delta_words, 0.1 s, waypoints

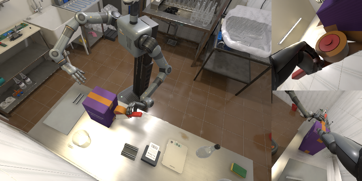R -438 856 700, 8 100 -5, 81 -10 -58, 27, tips 58 103 74, 33 140 100, 6 153 102, -22 144 97. L -7 908 411, -44 -1 -90, 60 74 -30, 16, tips 16 -26 124, 24 -57 125, 6 -59 125, -14 -59 119. Base. Camera 1195, 4 83 56, 100 -4 0

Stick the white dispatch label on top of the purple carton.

R away 1 tipaway 0 close 1t499500500i500503496m500500499r500501499 L right 46 down 21 away 23 tipnear 4 cw 2 tipright 6 close 16t508460483i499516494m500507497r500507498 B500500500
